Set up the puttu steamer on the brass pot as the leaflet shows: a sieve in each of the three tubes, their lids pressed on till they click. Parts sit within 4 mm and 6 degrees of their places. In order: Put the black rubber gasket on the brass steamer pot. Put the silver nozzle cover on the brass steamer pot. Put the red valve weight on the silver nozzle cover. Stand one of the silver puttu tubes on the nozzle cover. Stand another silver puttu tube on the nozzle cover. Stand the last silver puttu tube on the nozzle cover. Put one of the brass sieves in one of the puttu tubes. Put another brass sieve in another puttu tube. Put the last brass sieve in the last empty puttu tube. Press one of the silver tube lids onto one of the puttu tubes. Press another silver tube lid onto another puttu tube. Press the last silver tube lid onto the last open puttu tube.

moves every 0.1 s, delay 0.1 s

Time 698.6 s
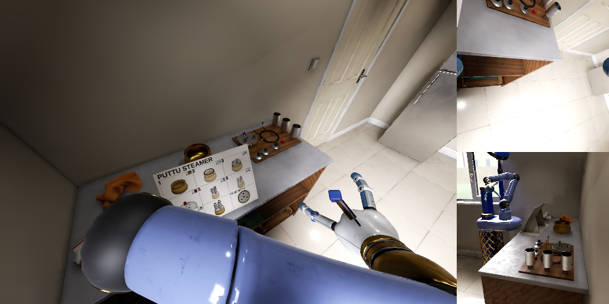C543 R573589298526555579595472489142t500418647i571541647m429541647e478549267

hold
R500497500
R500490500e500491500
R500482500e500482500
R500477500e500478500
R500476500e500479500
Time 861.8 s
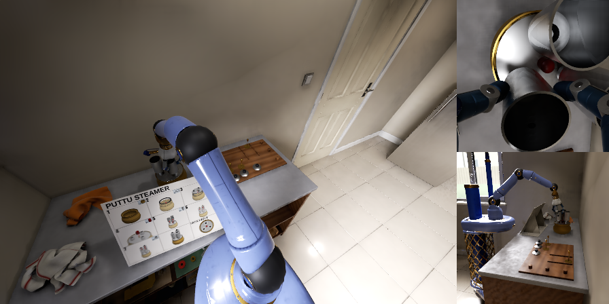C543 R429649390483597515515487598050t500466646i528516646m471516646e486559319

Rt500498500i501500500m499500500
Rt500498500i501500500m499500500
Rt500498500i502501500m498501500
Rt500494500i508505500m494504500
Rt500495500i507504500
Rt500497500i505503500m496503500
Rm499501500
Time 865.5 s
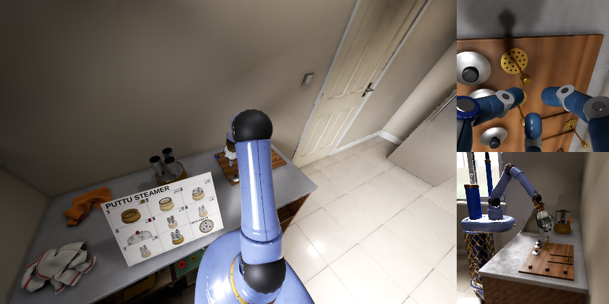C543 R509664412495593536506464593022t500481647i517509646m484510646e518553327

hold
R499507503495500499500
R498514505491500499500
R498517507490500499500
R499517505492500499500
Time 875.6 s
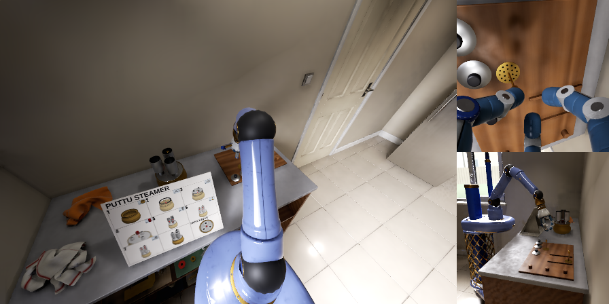C543 R519658420499594535515466593022t500481646i516510647m483509647e521555331

R510511501
R504505501
R501501500
hold
hold
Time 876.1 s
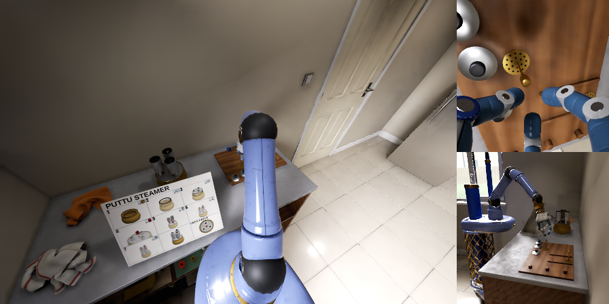C543 R527664421500595530518470594022t500481646i516510647m483509647e523559334

hold
R500507502496500501500
R500515504492501501500
R500518506491501500500
R499518504492500500500
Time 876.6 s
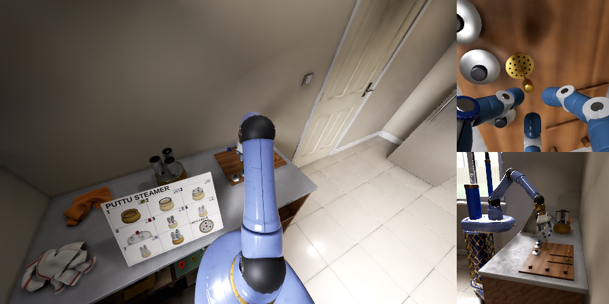C543 R527667422500597525518476595022t500481646i516510647m483509647e524562337

R500517502
R501515501499500500500t500502501i497498500m503499500
R500509500t500505500i495497500m505497500
R500503500500499500500t500505500m505497500
R500500500500498500500t500506500i495497500m505497500
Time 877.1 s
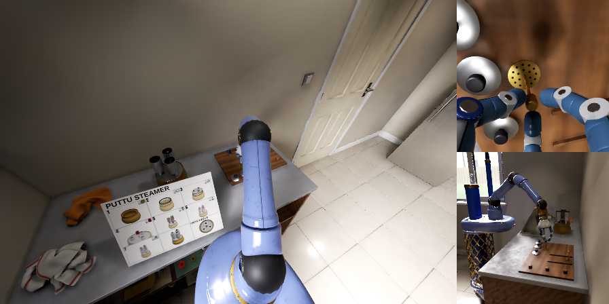C543 R527675423500598517518483597016t500485647i513508647m486508647e523569343

R500499500t500505500i495497500m505497500
R500499500500499500500t500500499i499499500
R500499500500498500500t500503498i495497497m506497497
Rt500507496i491494494m509495494
R499500500500499500500i490495494
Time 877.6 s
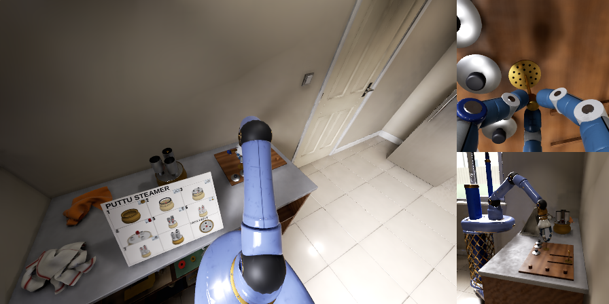C543 R527675423499598517515483597010t500487647i511506647m489506648e524569343

R499500500500499500500
R500498500500498500500
R501491500
R500483499
R500478499
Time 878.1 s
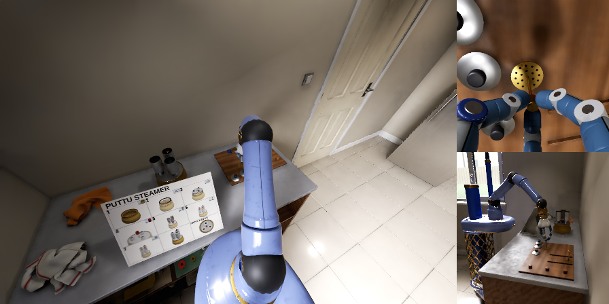C543 R527673423499598517513483598009t500488646i510506647m489506647e524569342

R500477500
R500485500
R500495500
R500499500
hold
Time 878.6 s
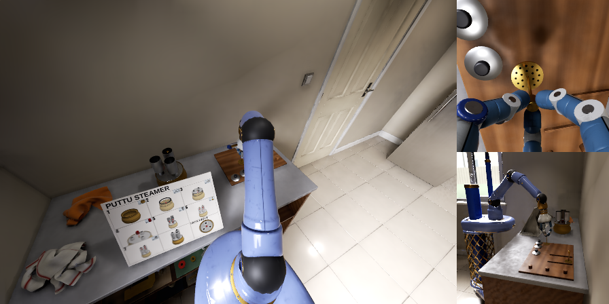C543 R527665423499598517513483598009t500488646i510506647m489506647e524565340

R498498499
R488493496502499500500
R476486493504498501500
R465480488508497501500
R458477486512496501500
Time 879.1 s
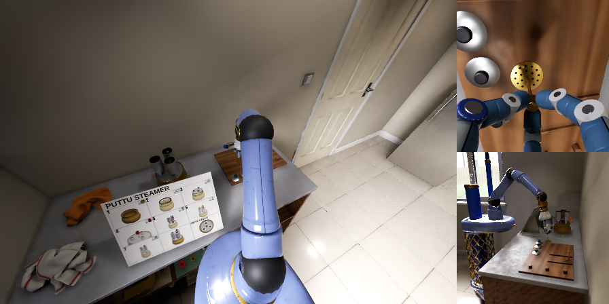C543 R520661421498598522511479597009t500488646i510506647m489506647e522562337

R456475485515495502500
R456475485516494504500
R457475485515493504500
R456475485514493504500
R455474485510493504500
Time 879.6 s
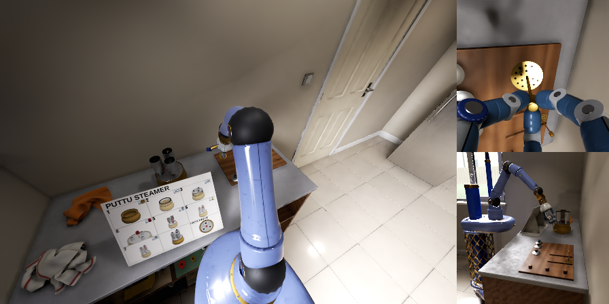C543 R496647414490587547503453588009t500488646i510506647m489506647e516548319

R455474486506492503500
R455473487503492503500
R456474487500492502500
R456474487499492501500
R455474488500492501500
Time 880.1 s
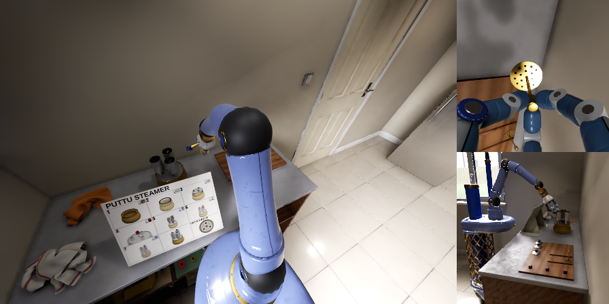C543 R471633407478583552493446584009t500488646i510506647m489506647e512542308

R454475487499492501500
R454476487498492500500
R453477487495492499500
R452479488491492497500
R451481488488492494500
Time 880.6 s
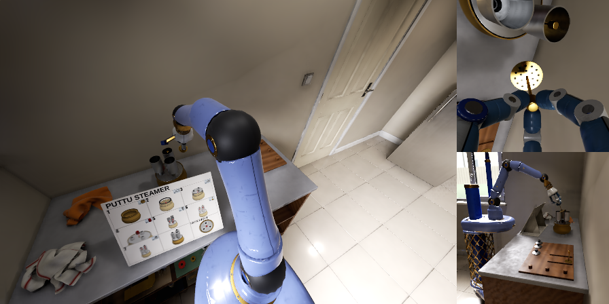C543 R445620400472586543481451585009t500488646i510506647m489506647e506542306

R450484488487493492500
R449488488487494492500
R450494488488494492500
R458504489492495494500
R468512492495497496500
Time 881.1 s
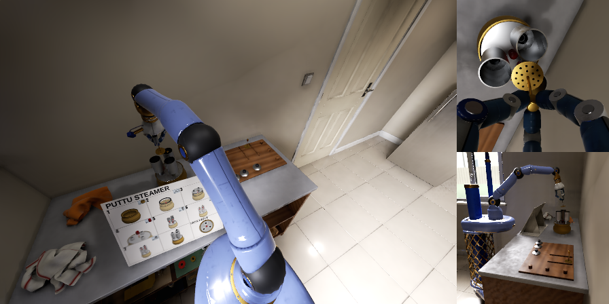C543 R419614392482596519464475590009t500488646i510506647m489505647e488557319

R480514495497498498500
R490514498
R497509499
Ri492495495m509496495
hold
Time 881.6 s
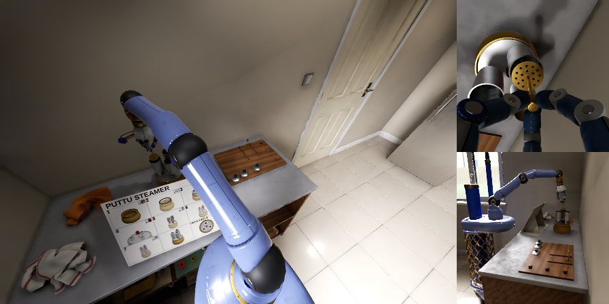C543 R411621390484598515461480590009t500488646i510506647m489505647e479568323

hold
R498505501500500499500
R497511502499500497500
R497516503498500497500
R498519502498500498500
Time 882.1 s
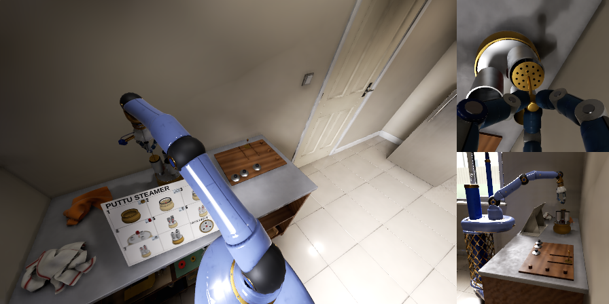C543 R411624390487598514461481590009t500488646i511506646m489505647e477570324

R499524502498500497500
R497529503497500496500
R497527503497500497500
R499522502498500498500
R500516500499500499500
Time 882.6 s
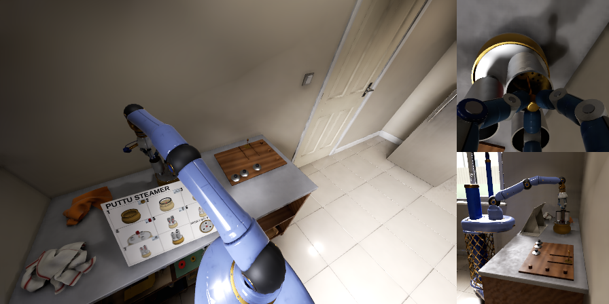C543 R410637391492599509460488591009t500488646i511506646m489505647e473580327

R499512500
R500506500
R501501500500500500500
hold
hold
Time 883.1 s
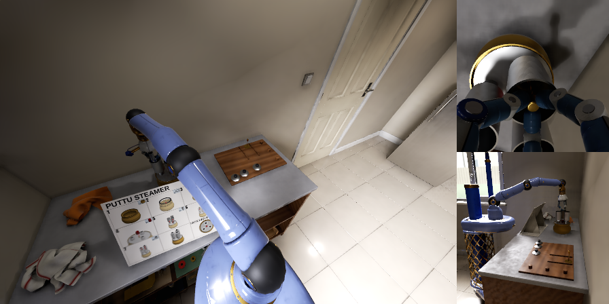C543 R409642391493599509460489591009t500488646i511506646m489505647e472582328

Rt500505498i494496497m506497497
Rt500502499i498499499m502499499
Rt500499500i501500500m499500500
R500500500t500499500i501501500m499501500
Rt500498500i501501500m499501500
hold
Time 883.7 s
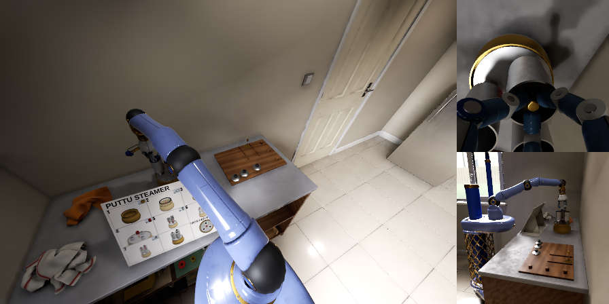C543 R409642391493599509460489591012t500486647i512507647m488506647e472583328

R500498500m499501500
R500491500
R501484501t500499500i502501500m497501500
R506484505503500503500t500496500i504502500m496502500
R512488509507501506500
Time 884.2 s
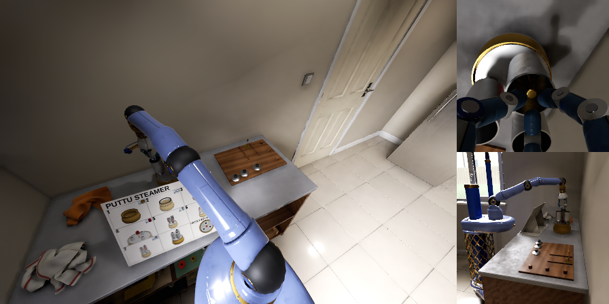C543 R410637392492599509460488591015t500484647i513507647m486507647e472583329

R518490512510502508500m498502500
R519491513511502509500i501501500e531458487
R518493512510501508500
R517494511508501506500
R519495515508503505500
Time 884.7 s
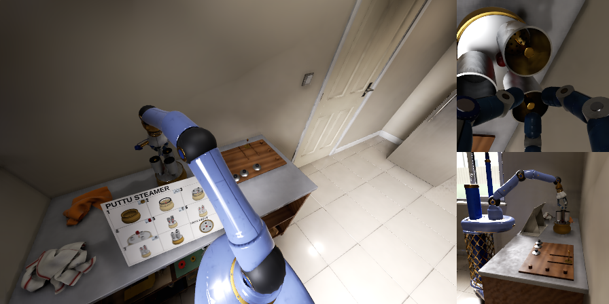C543 R417633399480595525465469588022t500481647i516509647m484509647e485563323

R524495520508504505500
R531496525508504505500
R533498527508504504500
R526503522506503503500
R517506514504502502500
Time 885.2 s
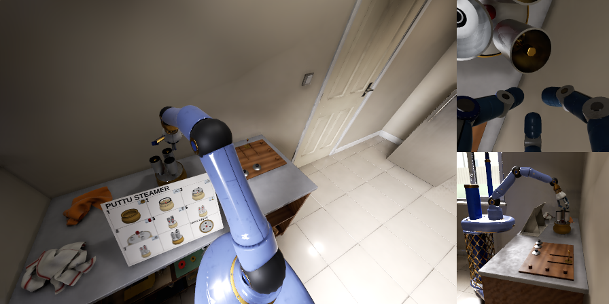C543 R433631412473587542475452584022t500481647i516509647m484509647e494555321

R508504506502501501500
R502501501501500501500
R500500500
R500500500
hold
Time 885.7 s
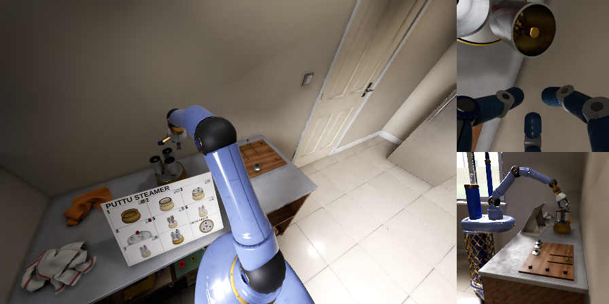C543 R436633414472585544477449583022t500481647i516509647m484509647e497555322

B500496500
B500489500
B500480500
B499472500
B499465501
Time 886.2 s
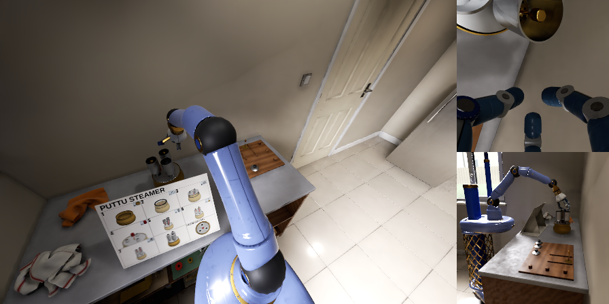C543 R436633414472585544477449583022t500481647i516509647m484509647e496555321

B500459501
B500453501
B499448501
B499445500
B499442500
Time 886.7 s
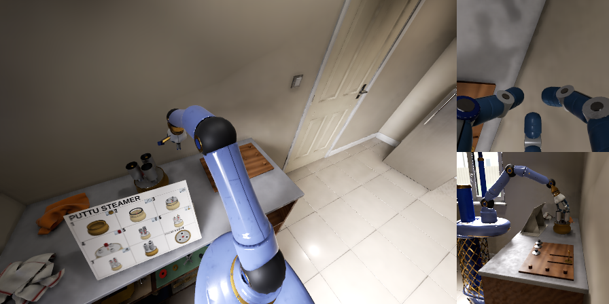C543 R436633414472585544477449583022t500481647i516509647m484509647e494555320

B499441501
B499441501
B499443501
B499445501
B499449500
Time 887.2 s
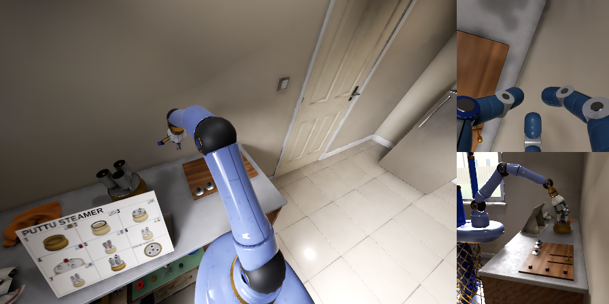C543 R436633414472585544477449583022t500481647i516509647m484509647e494555320

B499453500
B500459501
B500466501
B500473500
B499481500
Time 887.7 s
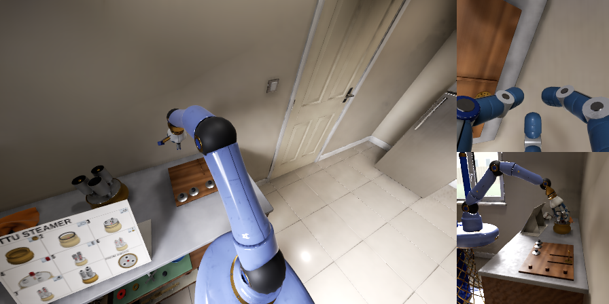C543 R436633414472585544477449583022t500481647i516509647m484509647e495555321

B500489500
hold
hold
hold
hold
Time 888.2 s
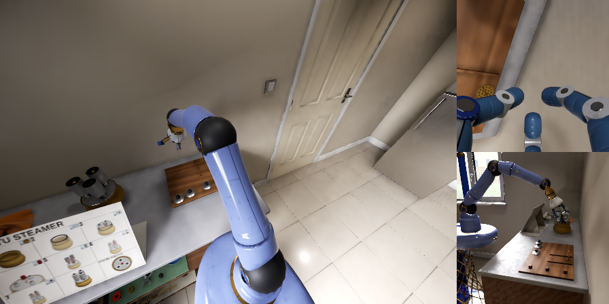C543 R436633414472585544477449583022t500481647i516509647m484509647e497555322

hold
hold
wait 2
R505497504
R511497509500501500500
R519508516500502500500
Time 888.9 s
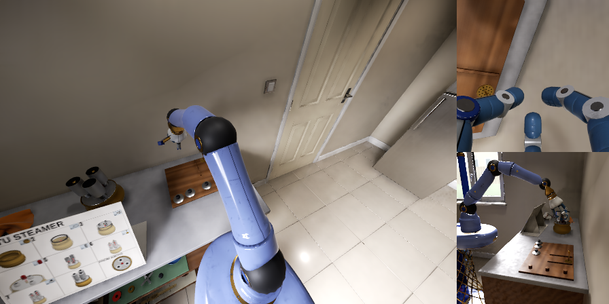C543 R436632415472585544477449583022t500481647i516509647m484509647e497555322

R525521521501503499500
R527530523501504499500
R528534523499505498500
R527536523497505497500
R525537522496505497500
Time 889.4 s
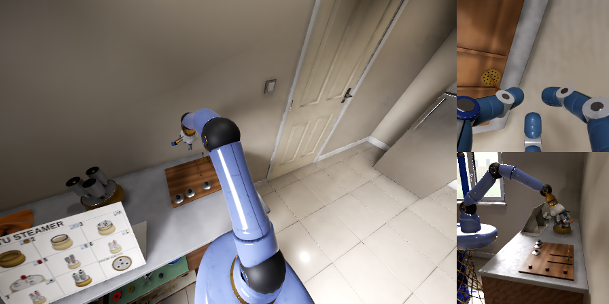C543 R448642424476586546480449584022t500481647i516509647m484509647e499560330

R524534521493504496500
R522531520490503495500
R516524515492502496500
R510517508496501497500
R505508503
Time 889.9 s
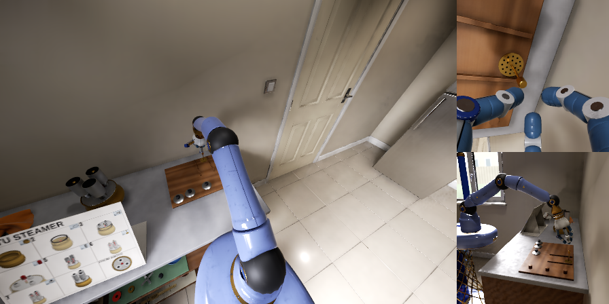C543 R461662435486593534483464592022t500481647i516509647m484509647e499576342

hold
hold
hold
hold
R499506504496500499500
R498514507492500497500
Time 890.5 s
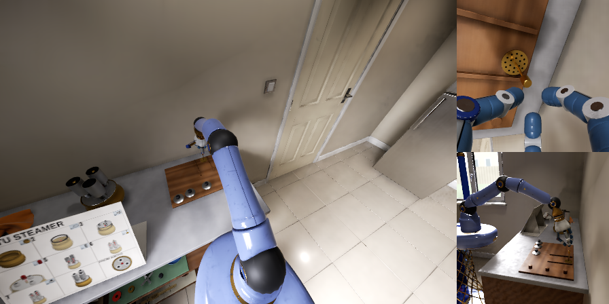C543 R463664437487593534483465592022t500481647i516509647m484509647e499578344

R498518508491500497500
R498518506492500497500
R500517503
R500516501t500503500i497498500m503498500
R500509500t500505500i495497500m505497500
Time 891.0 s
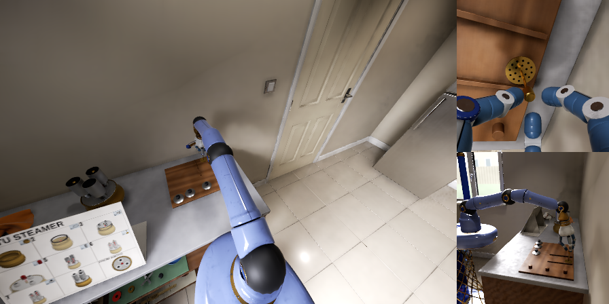C543 R462673439492597521482478596022t500481647i516509647m484509647e496598351

R500503500500499500500t500505500
Rt500505500i495497500m505497500
R500499501500499500500t500505500i495497500m505497500
R500499500500498500500t500500499i499499500m503498500
Rt500503498i495497497m505497497
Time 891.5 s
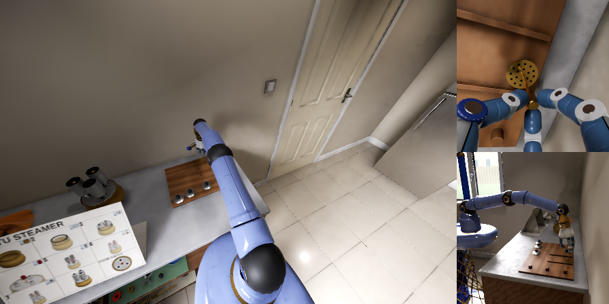C543 R462675439491597521480478596011t500487647i512507648m489507648e496600351

R501500500500499500500t500507496i490495494m509495494
R500500500500499500500i490495494
R500500500500498500500
R500498500
R500491500
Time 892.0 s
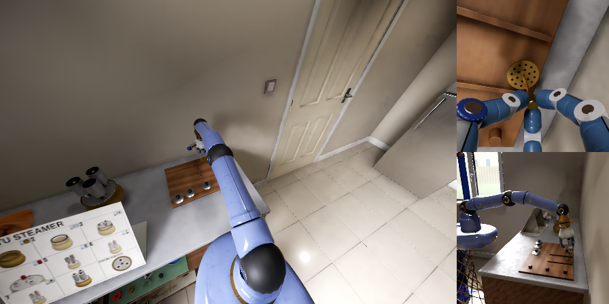C543 R462675439491597520478478595009t500487646i511506647m490506647e496600351

R500483500
R500477499500501500500
R500475499500502500500
R499481498501503500500
R499488497502503501500
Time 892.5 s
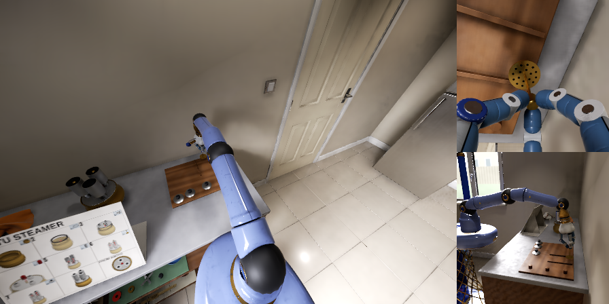C543 R462666439491597521478478595009t500487646i510506647m490506647e497596350

R496485492505502502500
R494478486509500504500
R493473481513498505500
R492472480515497506500
R493474482513497506500
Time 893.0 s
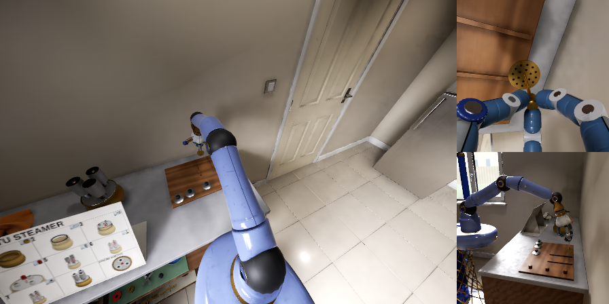C543 R460658435487594531482467593009t500487646i510506647m490506647e499574341

R494476483510497505500
R494477486506498503500
R493476486503498501500
R491469482501496500500
R489460477501495500500
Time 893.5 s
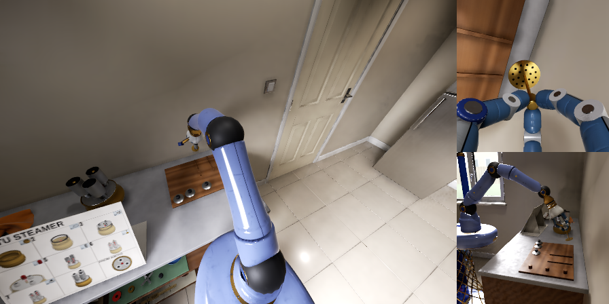C543 R455642426478585548481447583009t500487646i510506647m490506647e502557328

R487455474500495499500
R485455473497494498500
R484459472497495499500
R486466472497496499500
R488480477498497500500
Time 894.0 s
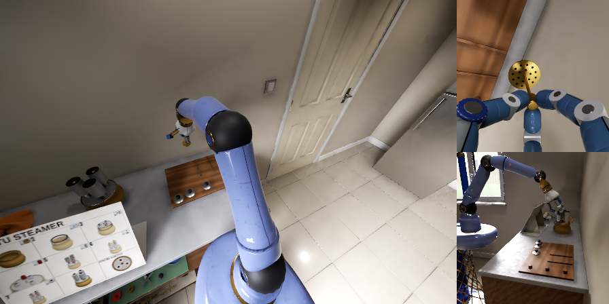C543 R448620412474585545472448581009t500487646i510506647m490506647e505547315

R491495485500498500500
R495501493500499500500
hold
hold
R501500500
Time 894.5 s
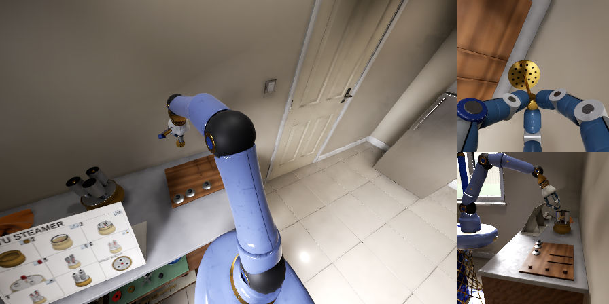C543 R444615405473586544470449581009t500487646i510506647m490506647e505545311

Ri492494495
B500503500
B500508500
B500514500
B500520500
